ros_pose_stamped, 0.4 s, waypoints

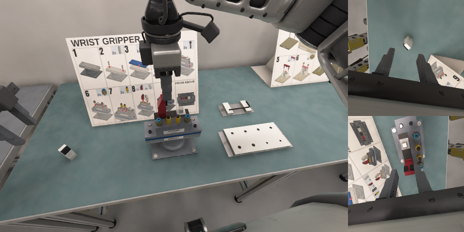R 389 -61 1081, 0 0 -100, -100 7 0, 33. L 379 281 1033, 0 0 -100, 100 -8 0, 46. Base. Head -13 50. Camera 115 -17 1308, 63 -15 -76, -23 -97 0
right_pose: {position: {x: 0.3887, y: -0.0614, z: 1.0812}, orientation: {x: -0.682, y: 0.732, z: -0.002, w: 0.001}}
right_gripper: {position: 0.0331}
left_pose: {position: {x: 0.3793, y: 0.2807, z: 1.0332}, orientation: {x: 0.735, y: 0.678, z: 0.000, w: 0.002}}
left_gripper: {position: 0.0460}
base: {forward: 0.0000, left: 0.0000, turn_left: 0.000}
head: {pan: -0.231, tilt: 0.868}

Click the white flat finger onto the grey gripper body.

right_pose: {position: {x: 0.4175, y: -0.1573, z: 1.0934}, orientation: {x: -0.681, y: 0.732, z: -0.003, w: -0.004}}
right_gripper: {position: 0.0668}
left_pose: {position: {x: 0.3820, y: 0.2765, z: 1.0141}, orientation: {x: 0.495, y: 0.869, z: 0.001, w: 0.002}}
base: {forward: -0.0001, left: 0.0000, turn_left: 0.000}
